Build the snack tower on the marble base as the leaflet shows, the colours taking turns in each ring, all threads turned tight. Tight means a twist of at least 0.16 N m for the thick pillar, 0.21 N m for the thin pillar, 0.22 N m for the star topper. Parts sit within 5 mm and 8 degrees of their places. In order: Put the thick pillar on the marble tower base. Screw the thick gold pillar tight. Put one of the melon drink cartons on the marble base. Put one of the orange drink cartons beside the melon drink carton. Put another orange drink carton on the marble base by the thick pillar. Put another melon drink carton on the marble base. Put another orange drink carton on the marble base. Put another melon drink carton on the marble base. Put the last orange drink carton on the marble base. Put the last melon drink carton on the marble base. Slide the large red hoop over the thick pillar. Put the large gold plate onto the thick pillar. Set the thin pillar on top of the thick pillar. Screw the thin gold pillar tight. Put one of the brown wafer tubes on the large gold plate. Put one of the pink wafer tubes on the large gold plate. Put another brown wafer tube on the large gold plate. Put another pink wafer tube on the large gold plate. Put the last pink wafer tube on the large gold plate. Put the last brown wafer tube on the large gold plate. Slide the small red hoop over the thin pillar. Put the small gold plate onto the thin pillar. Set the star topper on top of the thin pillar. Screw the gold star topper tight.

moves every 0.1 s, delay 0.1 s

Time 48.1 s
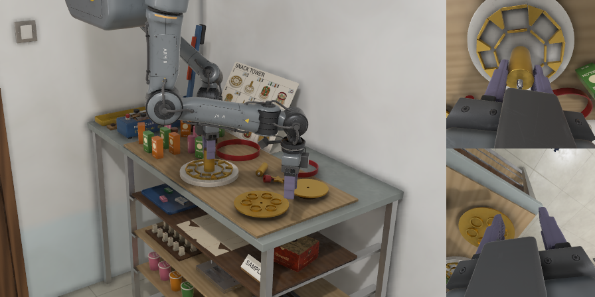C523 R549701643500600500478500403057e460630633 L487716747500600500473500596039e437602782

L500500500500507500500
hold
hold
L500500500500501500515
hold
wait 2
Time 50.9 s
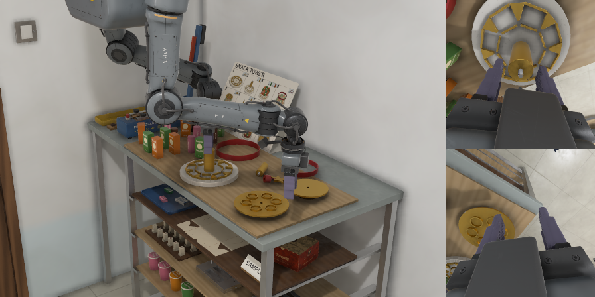C523 R548701643500600500478500403057e460630633 L487711747500600500505500400054e412623763

L501498501500475500500
L500499499500485500500
L500499500500492499500
L500498501500496500500
L500492501
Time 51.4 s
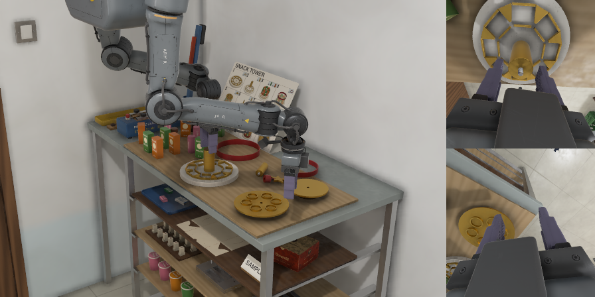C523 R548701643500600500478500403057e460630633 L487710747500600500547500412054e409626758

L501484500500500500486
L499477505500504500500
L497475512500509500500
L495483525500517500500
L493496536500526500500
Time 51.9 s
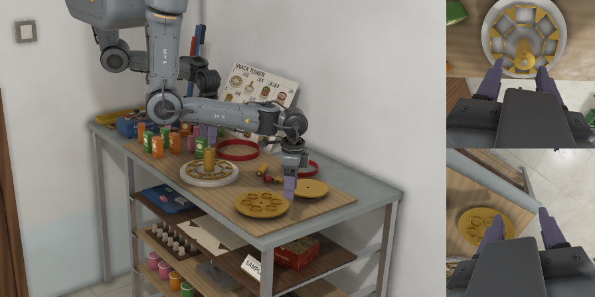C523 R548701643500600500478500403057e460630633 L486701750500600500542500409052e408627754

L491505547500533500500
L489510551500536501500
L490511549500534500500
L491510542500530500500
L493507534500524500500
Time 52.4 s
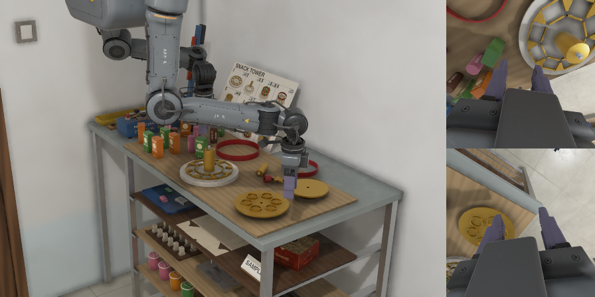C523 R548701643500600500478500403057e460630633 L481703775500600500484500401040e407620774

L495505525500518500500
L497504516500512500500
L498503509500507500500
L499501505500504500500
L499500503
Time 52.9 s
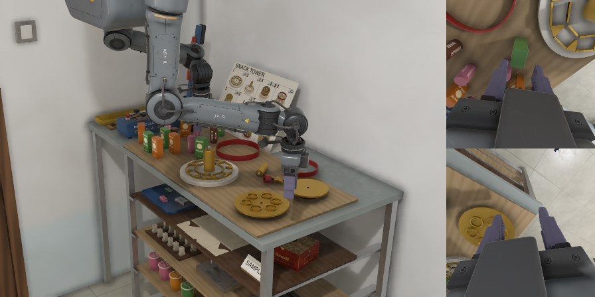C523 R548701643500600500478500403057e460630633 L479706787500600500454500411040e407615782

hold
hold
hold
L501509499501502499500
L502519499
L501526499500501500500
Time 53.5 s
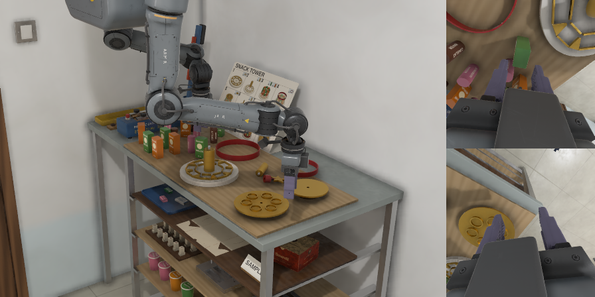C523 R549701643500600500478500403057e460630633 L479707788500600500451500413040e407614783

L501528500
L500523500
L499515500500500499497
L500508501
L500505500
